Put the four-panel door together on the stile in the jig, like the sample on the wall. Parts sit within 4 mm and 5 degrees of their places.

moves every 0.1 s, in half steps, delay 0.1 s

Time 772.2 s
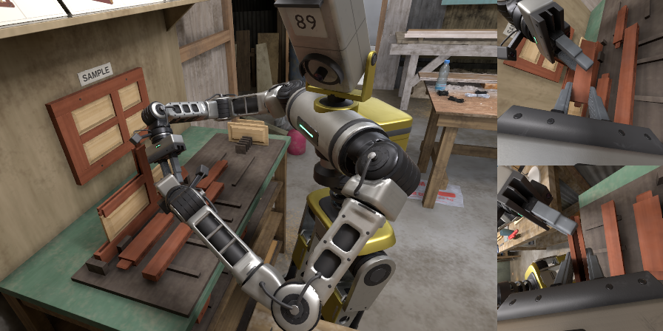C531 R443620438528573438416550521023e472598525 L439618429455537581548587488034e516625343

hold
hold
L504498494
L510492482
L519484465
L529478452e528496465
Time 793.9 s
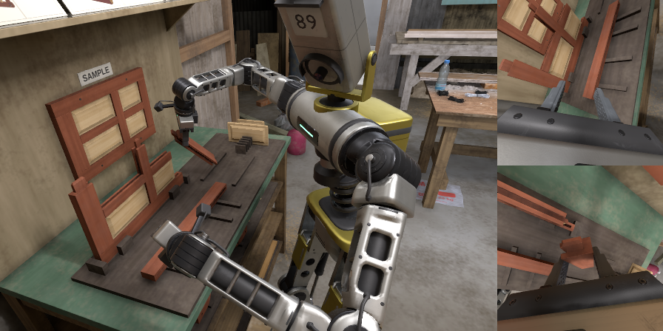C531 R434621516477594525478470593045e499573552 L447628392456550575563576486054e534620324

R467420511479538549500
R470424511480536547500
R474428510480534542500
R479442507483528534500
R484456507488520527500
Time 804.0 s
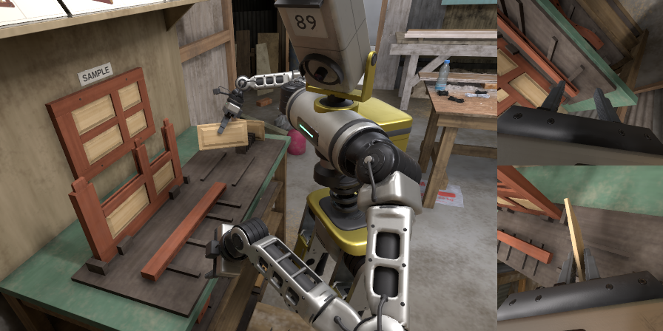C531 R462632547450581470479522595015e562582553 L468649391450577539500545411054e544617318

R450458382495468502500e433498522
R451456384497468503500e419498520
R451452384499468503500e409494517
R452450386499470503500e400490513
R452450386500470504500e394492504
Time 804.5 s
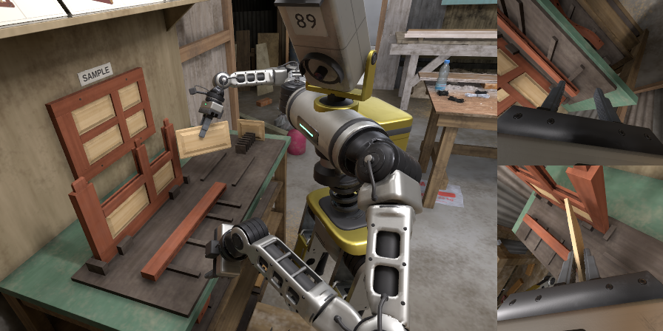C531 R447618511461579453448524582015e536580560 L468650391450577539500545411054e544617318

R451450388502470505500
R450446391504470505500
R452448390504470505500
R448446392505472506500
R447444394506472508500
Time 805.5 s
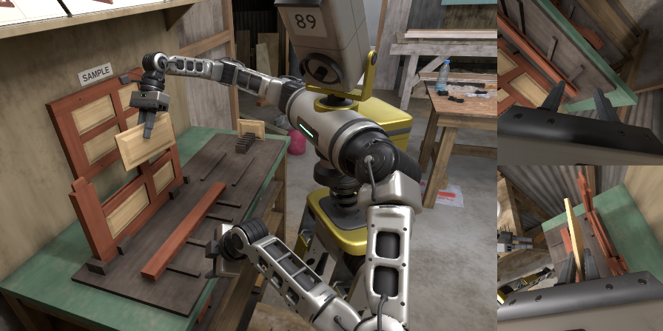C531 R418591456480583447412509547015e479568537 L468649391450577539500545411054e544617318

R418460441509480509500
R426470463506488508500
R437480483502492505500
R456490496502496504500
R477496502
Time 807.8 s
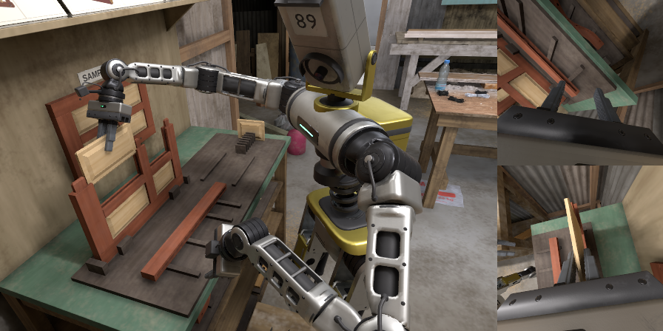C531 R396595445482585451406500534015e463566512 L468649391450577539500545411054e544617318

R501556502
R500556500
R500554500
R501542502
R503530501
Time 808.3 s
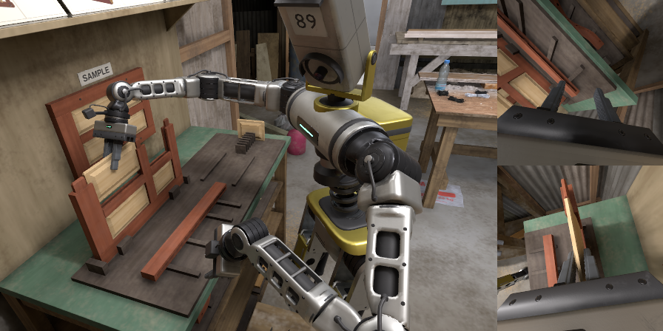C531 R396610445482585451406500534015e463573514 L468649391450577539500545411054e544617318

R502522499
R500520500
R500514500
R500508500
hold
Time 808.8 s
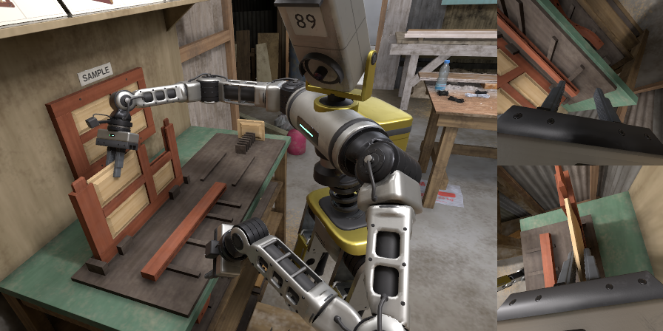C531 R396616445482585450406500534015e464576516 L468649391450577539500545411054e544617318

R500504500
hold
hold
R500504500502500499520
hold
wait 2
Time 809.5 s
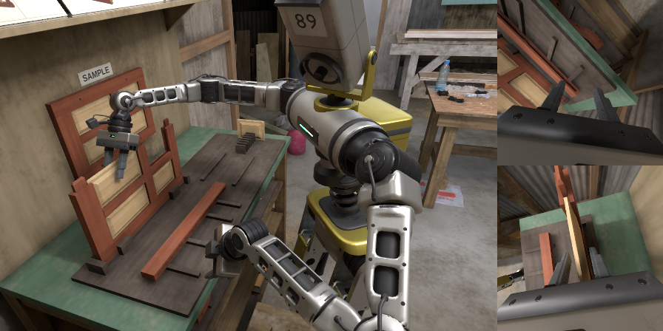C531 R396616445482585451406500534035e464576515 L468649391450577539500545411054e544617318

R501494502
R502486504
R504472509e507482510
R506454517
R511440528497500499494
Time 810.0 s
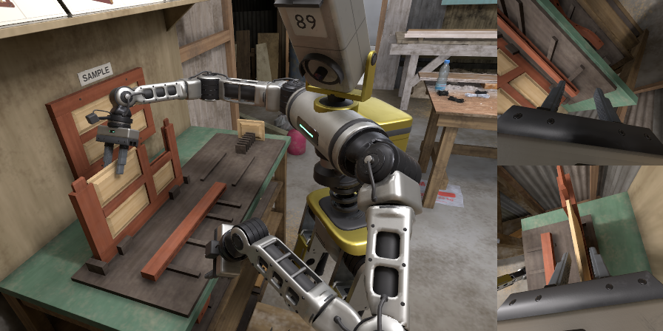C531 R397612447482585451406500534035e464575516 L468649391450577539500545411054e544617318

R518430536495498498500
R530434550493496499500
R542446569487496500500
R555464587481498498500
R565480600477500497500
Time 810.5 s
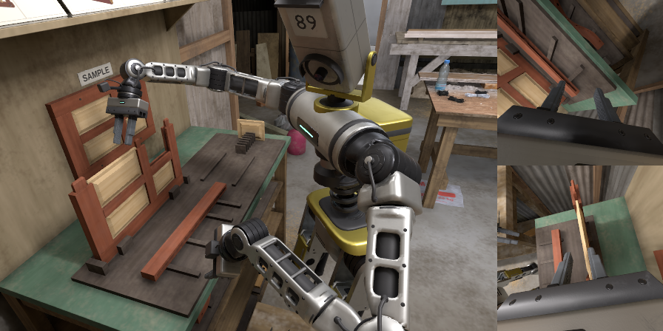C531 R405595461483581443405503532029e471570527 L468649391450577539500545411054e544617317

R570494604477504497500
R569502607477508497500
R567508608479510497500
R567514608480514496500
R567518608480520496500
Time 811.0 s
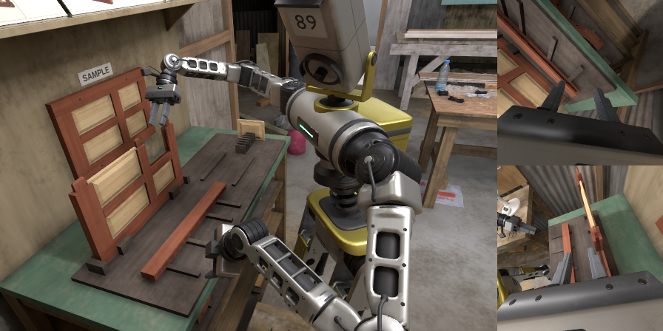C531 R424595490480568429408512537029e497576551 L468649391450577539500545411054e544617317

R567522608481524493500
R565526609486526493500e615502525
R562530608488528492500e610506514
R561532609490532492500e603504504
R561536610494534492500e599502496
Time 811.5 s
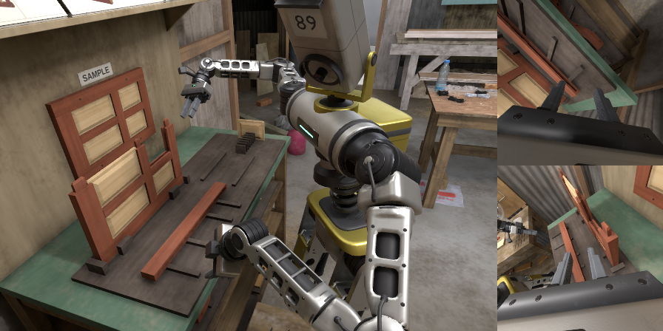C531 R442601519465558426421524556029e530577560 L468649391450577539500545411054e544617317

R561538610498536490500
R561540609499538489500
R561544610503540488500
R561546610505540487500
R561548610507542486500
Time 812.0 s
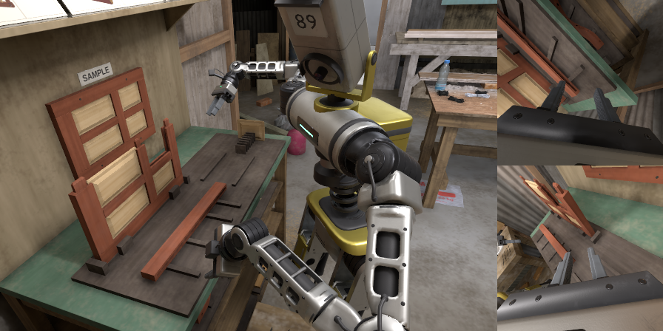C531 R461614553445563445452531582029e557576555 L468649391450577539500545411054e544617318

R561550610511542486500
R562552612513544485500e540492482
R563554614515544484500e527496488
R563556614518544483500
R564556611521542484500
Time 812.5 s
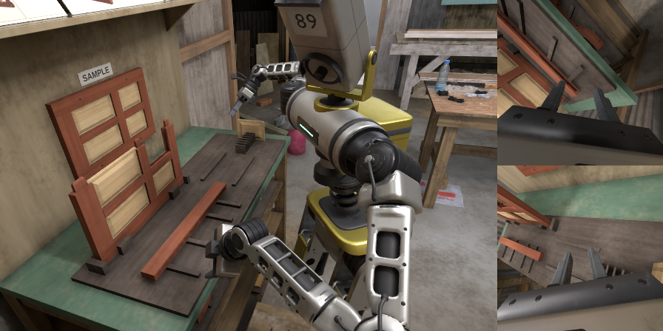C531 R476627581438574474489525596029e566574552 L468649391450577539500545411054e544617318

R562556608521542484500
R560554602521540484500
R552546590520534486500
R541538571517526490500
R529526548512520492500
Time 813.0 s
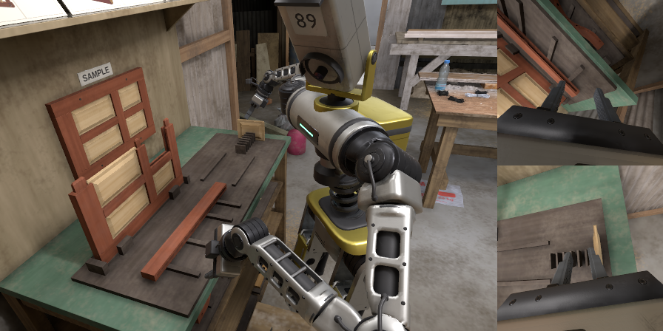C531 R493641608446584510527506596029e567571551 L468649391450577539500545411054e544617318

R517516527508512494500
R506508513
R502502504
hold
hold
hold
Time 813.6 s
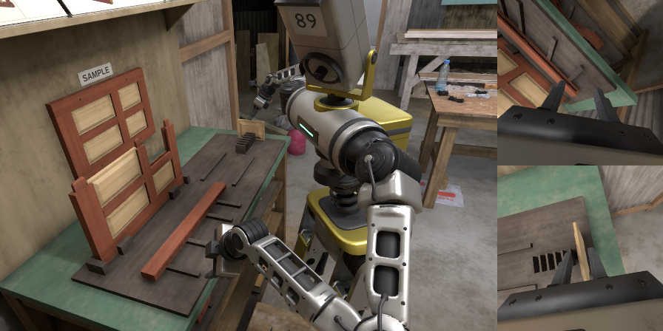C531 R496644614450585518534500594029e566570551 L468649391450577539500545411054e544617318

hold
R496506502
R492514502
R486522504500502500500
R485530505
R480536505
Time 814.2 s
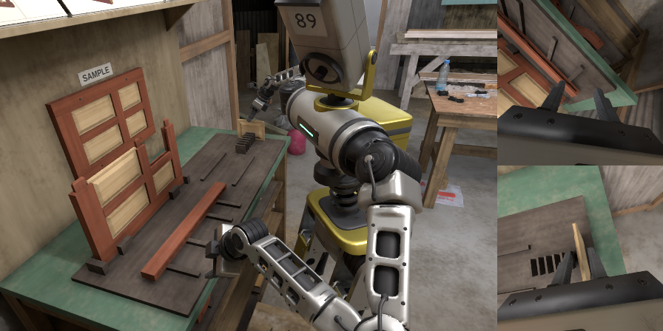C531 R494648614450585518534500594029e563573553 L468649391450577539500545411054e544617318

R479538507
R479534507
R485526505
R491516504500500500500
R495510502500500500470
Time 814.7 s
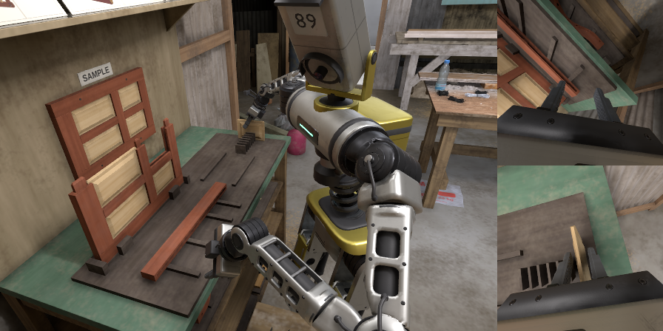C531 R489656616450585518534500594029e558578555 L468649391450577539500545411054e544617318

hold
hold
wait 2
R500494500
R500482500
R500464500
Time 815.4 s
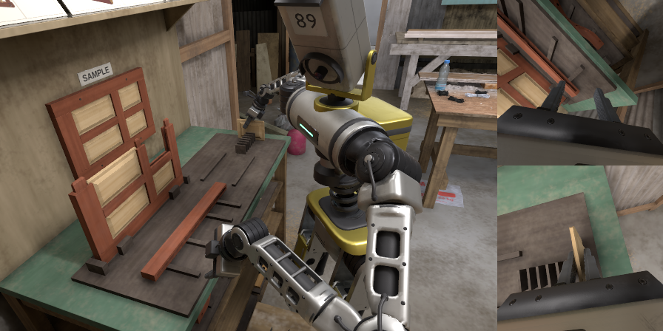C531 R489656616450585518534500594015e557578556 L468649391450577539500545411054e544617318

R499450498e515478493
R492444488498496501500e515478493
R483444473495490502500
R470446448491482504500
R453448422488476503500
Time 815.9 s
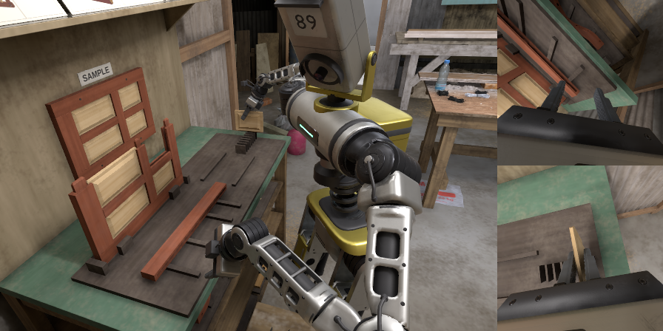C531 R486642612449585513529503596015e560572554 L468649391450577539500545411054e544617318

R446448406488470503500
R441448395488466503500
R441446391489464505500
R441444391489464505500
R442442392491464504500
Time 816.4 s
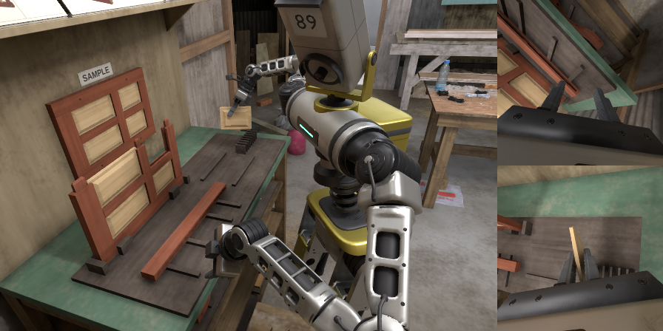C531 R471628585446583489500513599015e560566553 L468649391450577539500545411054e544617318

R444442392491464504500e476498509
R446442393493464503500e472502511
R446440393495464504500e464502512
R448440392497464503500
R451440393497464503500
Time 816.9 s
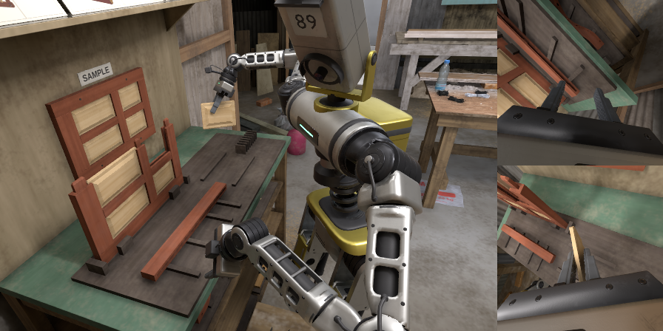C531 R454610552452580464463518591015e551564556 L468649391450577539500545411054e544617318

R452440395497464503500
R452440395500464504500
R450442395502464505500
R449442394504464505500
R450444395505464506500
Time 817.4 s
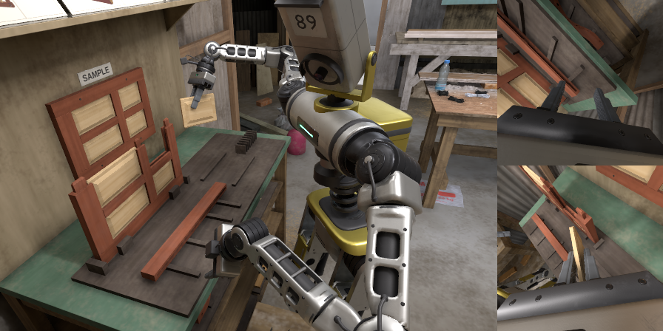C531 R442595526463579452436516575015e536565559 L468649391450577539500545411054e544617318

R446444397507462506500
R443448399510462507500
R437454401510464507500e342550438 Le502500499
R432466410510466508500
R430476424512468508500
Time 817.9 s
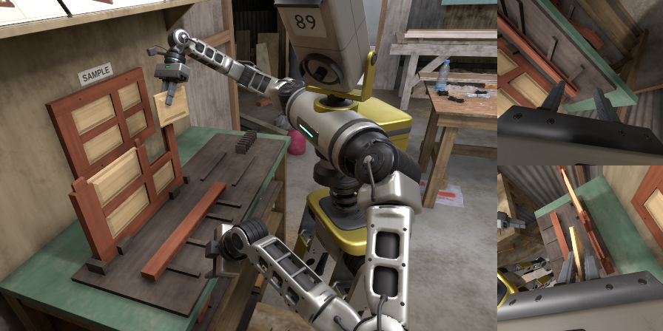C531 R426581498476582448413506549015e497578551 L468649391450577539500545411054e544617318

R436494448511476504500
R446504470506486504500
R466508487504492505500
R481508498
R492504502
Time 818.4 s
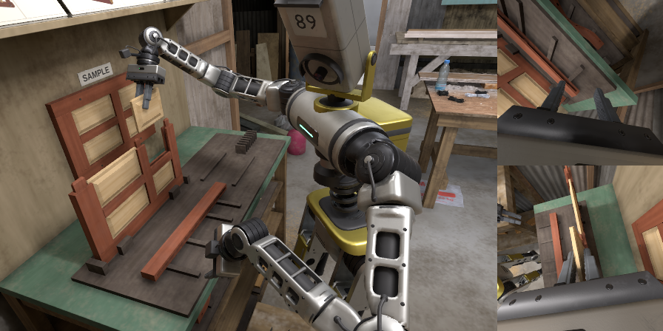C531 R412581488482585450406500534015e476578535 L468649391450577539500545411054e544617318

hold
R500500500
hold
R500500500
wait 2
R500504500
R502508499501498497500
R502518499
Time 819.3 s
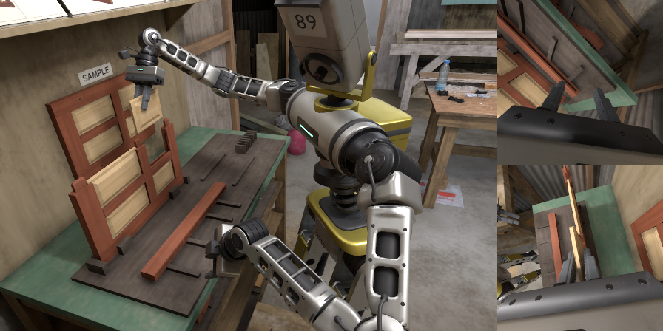C531 R411582488482585450406500534015e476578535 L468649391450577539500545411054e544617318

R502528499
R503532501
R503530501
R500528500
R500526500
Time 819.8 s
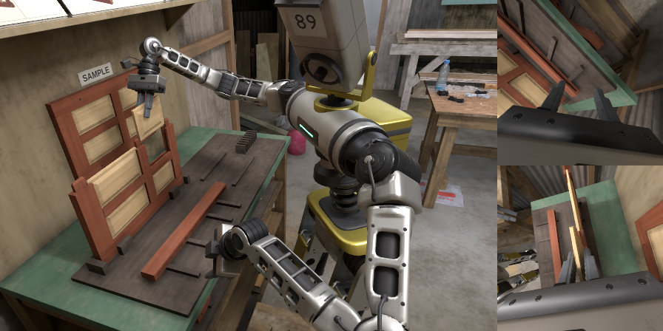C531 R412589488483585451406501534015e478581537 L468649391450577539500545411054e544617318

R500528500
R500536500
R500548500
R500556500
R500558500
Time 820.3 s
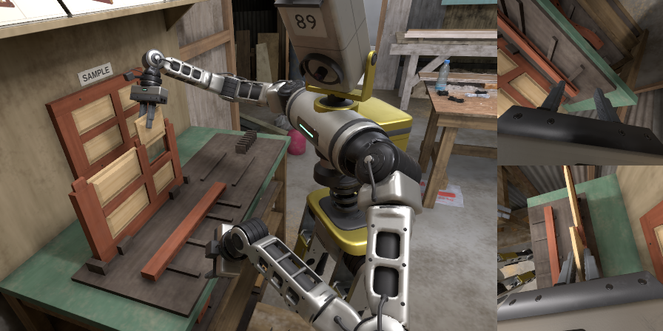C531 R412599488483585451406501534015e481585539 L468649391450577539500545411054e544617318

R500556500
R501546502
R501534502
R502526499
R502520499
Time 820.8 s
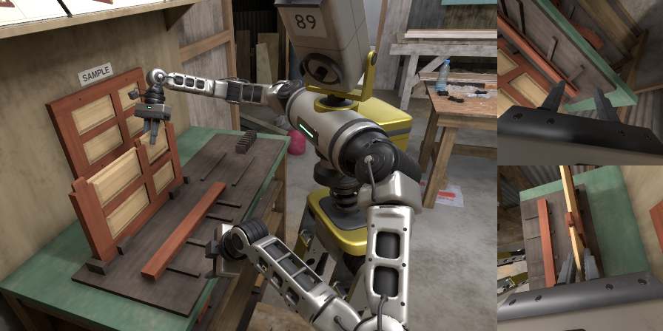C531 R412612488483585451406501534015e484588542 L468649391450577539500545411054e544617318

R500516500
R500510500
hold
R500504500
hold
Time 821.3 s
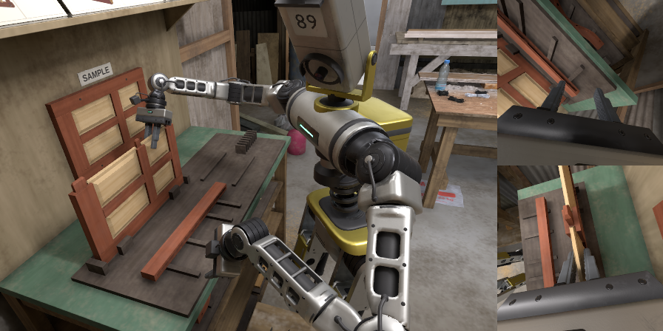C531 R412616488483585450406500534015e485589542 L468649391450577539500545411054e544617318

hold
R500504500502500499520 L497500503501498497517
R500502500 L495502509505498491500
R501494502 L489504518510496482500
R502482505 L483504525513492470500
R504468514 L475506536518488457500
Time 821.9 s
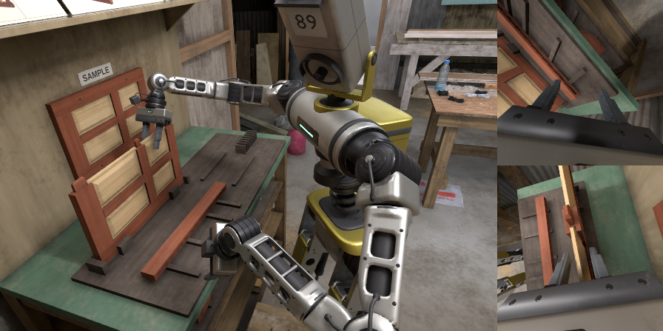C531 R412614489483585451406501534035e485589542 L466650395459581542510550414071e538619321

R505454520 L468506545518486448500
R506450519 L465506553514482443500
R506454517 L462506557507480439500
R504468514 L458508557501476440500
R502482508 L454508558494472443500
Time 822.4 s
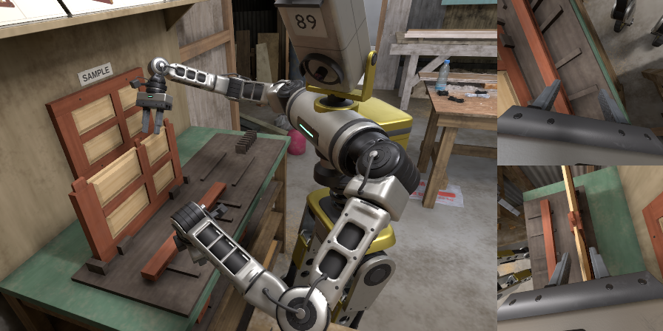C531 R414603493483585451406501534035e485585543 L456652409497588547551542425071e512618340

R501492502 L450508560487464449500
L449506561482458456500
R500500500 L447506557479456468500
L447508553479456479500
L456508542482462489500
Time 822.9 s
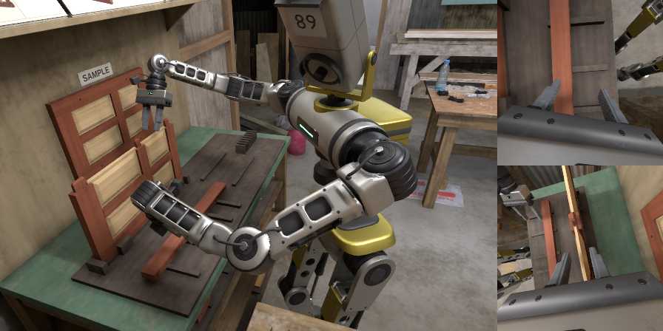C531 R414602494483585451406501534035e485585543 L443654425516591537583508445071e496610363

L466506531485470496500
L477504517492480502500
L486502508496488502500
L493502503
hold
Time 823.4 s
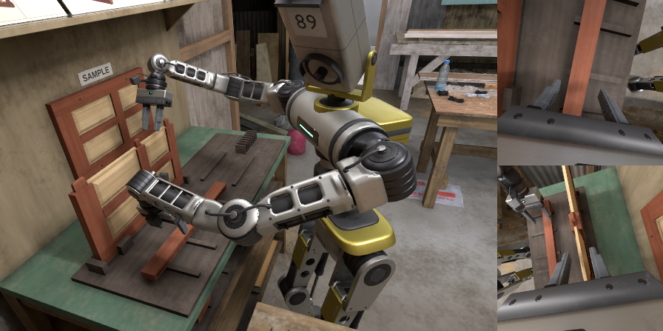C531 R414602494483585451406501534035e485585543 L437655431513594532593500463071e492604377

hold
hold
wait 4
L501506502
L502514504
L503524507
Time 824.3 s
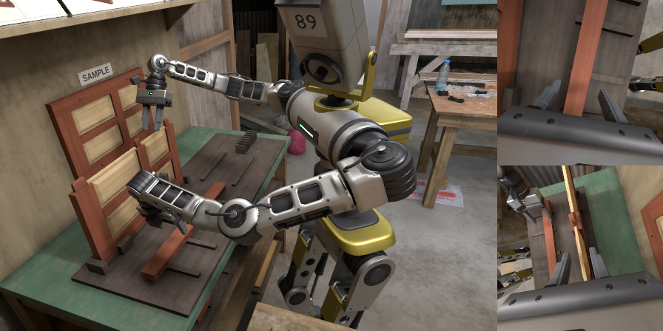C531 R414602494483585451406501534035e485585543 L437656431512594532593500463071e492604377

L505532511
L505538515
L505540515
L503538512
L504530509
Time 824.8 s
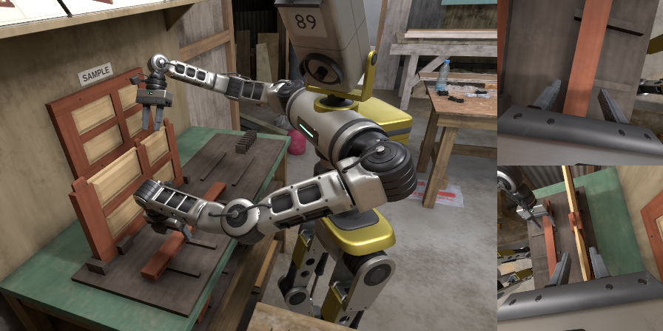C531 R414602494483585451406501534035e485585543 L438666435513594532593500463071e493607382

L502518505
L502510504500500500460
L501504502500500500460
L500502500500500500460
L500500500500500500490
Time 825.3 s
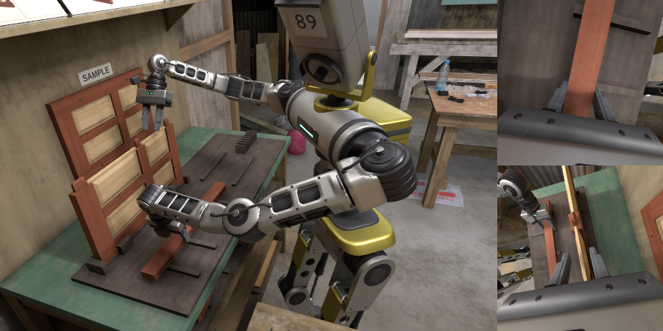C531 R414602494483585451406501534035e485585543 L438669436513594532593500463045e494608383

L500500500500500500490
L500500500500500500490
hold
L500492500
R502498499500500500515 L500482500
R503494492499500498500 L499464503501500502500
R506486484497500497500 L497450503504500505500e501500478
R512472464492498493500 L494436505511502515500
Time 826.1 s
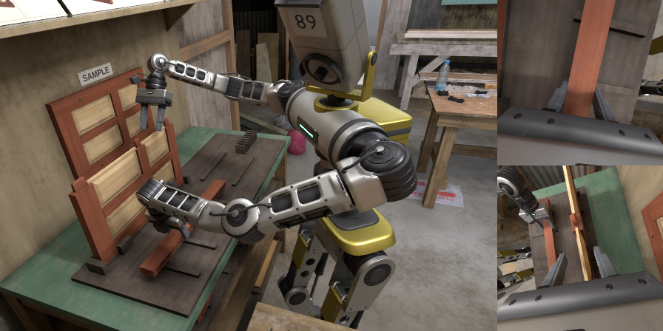C531 R414601493484585450406502534050e484585542 L438664436511594531593501463045e493607382

R521458440488498488500 L488430508517502527500
R534456416485498481500 L482420504522500543500
R546466400482496475500 L481412498525498555500
R556496395480496472500 L484408483526494561500
R562526399480496470500 L489408472524492562500e547534415
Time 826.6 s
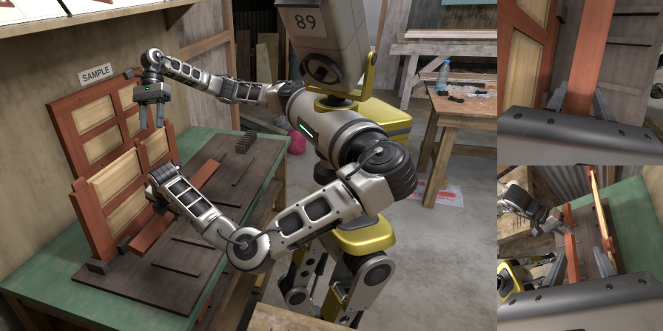C531 R423592472499579439407522530050e478585536 L434643436476585546585542468045e497611364

R561552413482496471500e503532497 L500412461521490561500e555536422
R554566427486496474500 L508420455519490555500e559534431
R544564447488498479500 L511436457515490546500e555528446
R534554463493498484500 L513452466511492534500
R521536479496500491500 L512470479506496522500
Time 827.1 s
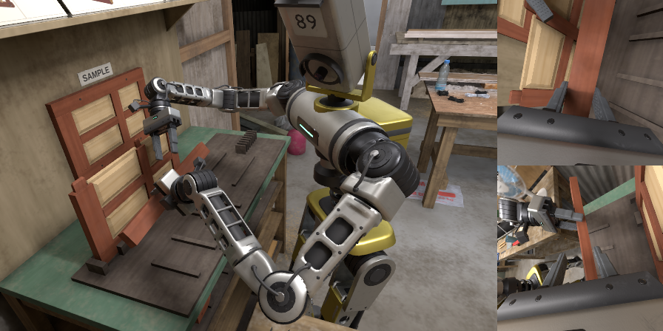C531 R438607451520567429415548522050e478595534 L435621424433551553553584486045e513621342

R512520488498500495500 L508482490503498512500
L503492497
hold
L500500500
L500498500503500501500
R500500500
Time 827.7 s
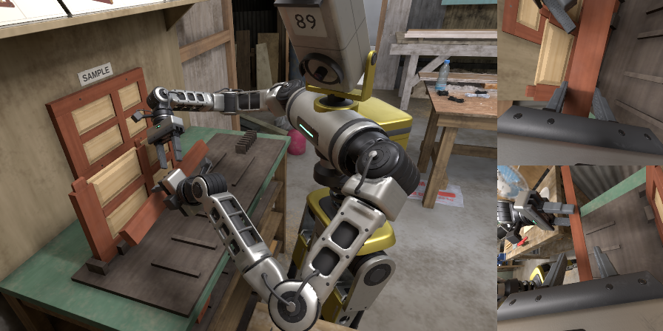C531 R439610449521566428416550522050e479596534 L436619422430547553549586487045e515622341

hold
hold
R502504495
R504510489
R505518482
R508524474
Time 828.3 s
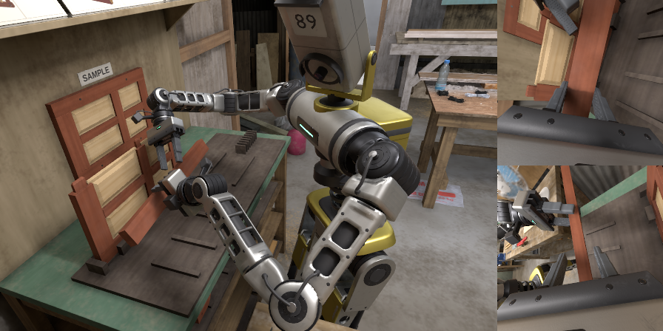C531 R440611448521566428416550522050e479597534 L436619422430547553548587488045e515622340

R510528469
R509530467
R507526473
R507520477
R504514485
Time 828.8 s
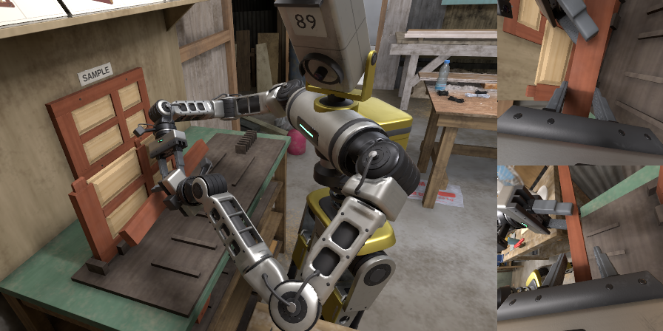C531 R442618440521566428416550522050e478600531 L436619422430547553548587488045e515622340

R503508492500498500460
R501504497500500500460
R500500500500500500467
R500498500
L501500502500500500524
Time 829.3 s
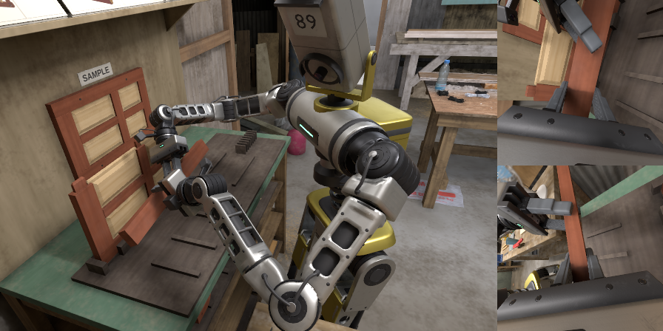C531 R442620438522566428416550521024e477601530 L436619422430547553548587488045e515622341

hold
L502500499
hold
hold
L506498495
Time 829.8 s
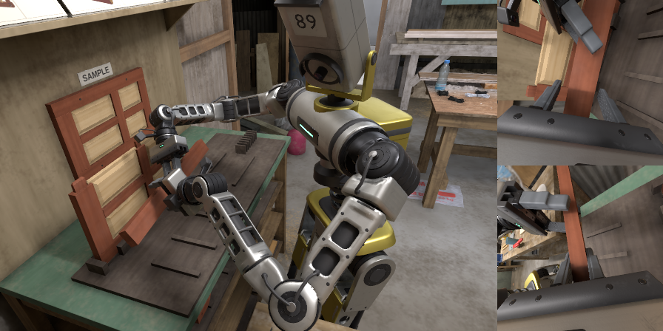C531 R442620438522566428416550521024e477601530 L436619422430547553548587488069e515622340

L515492489
L529480478
L542472467
L546470466
L543472469
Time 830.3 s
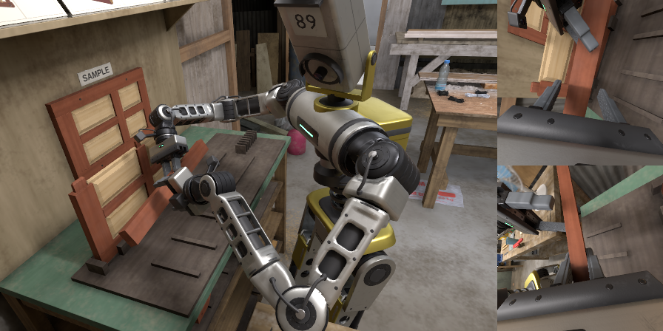C531 R442620438522566428416550521024e477601530 L442615417430547553548587488069e518620335

R495494502499500503500 L529480478
R488486508501502506500 L516490486
R473472517503502512500 L506494495
R455456527503502516500
R438438537505504524500
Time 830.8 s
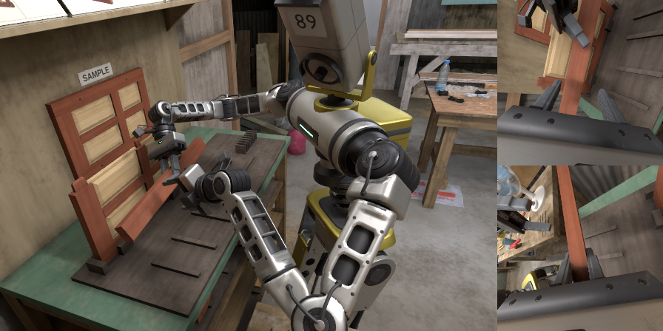C531 R439617440518568429414546522024e477600530 L449610412430547553549587488069e523618330

R427430547507506530500
R419426554508506532500
R416430561508506532500
R418440562510506531500
R424454561509508529500
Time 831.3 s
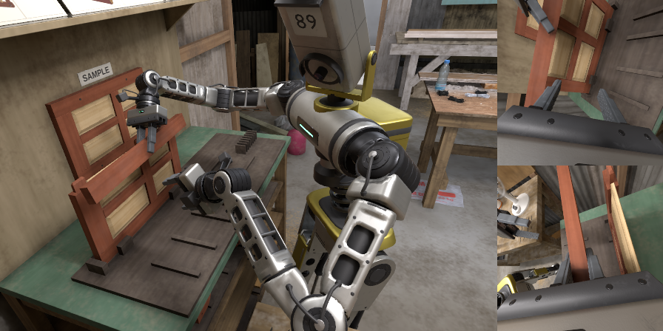C531 R419599453496575433406520528024e473590529 L449610412430547553548587488069e522618330

R440474552508506523500
R455492540505504515500
R473502523504504509500
R487506510502502505500
hold
